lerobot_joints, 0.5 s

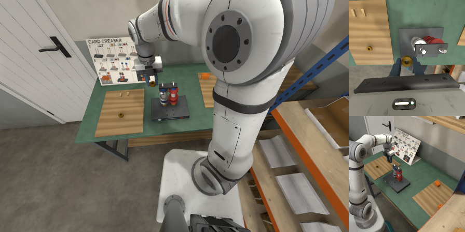R joints -40 12 102 0 66 -155, 424 305 242, 0 0 -100, 27 -96 0, 30. Torso joints 449. Base. Camera -8 156 646, 53 5 -85, 9 -100 0
{"j1.pos": -40.0, "j2.pos": 12.3, "j3.pos": 101.8, "j4.pos": -0.1, "j5.pos": 66.0, "j6.pos": -155.5, "grip.pos": 27, "t1.pos": 449.4, "forward.pos": 0.0, "left.pos": 0.0, "turn_left.pos": 0.0}

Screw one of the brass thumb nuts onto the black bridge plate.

{"j1.pos": -31.5, "j2.pos": 3.0, "j3.pos": 109.4, "j4.pos": 0.1, "j5.pos": 68.1, "j6.pos": -164.0, "grip.pos": 0, "t1.pos": 449.3, "forward.pos": -0.1, "left.pos": 0.1, "turn_left.pos": 0.0}
